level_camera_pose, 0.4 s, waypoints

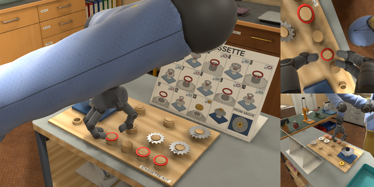R -88 641 877, 0 100 -1, -92 0 -39, 47, tips 0 -35 159, 15 34 160, -15 34 160. Base. Camera 691, 0 49 87, 100 -1 0
R478660469500600499408500461047t500500500i500500500m500500500 B500500500

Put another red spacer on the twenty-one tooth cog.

R478664469500600499408500461048
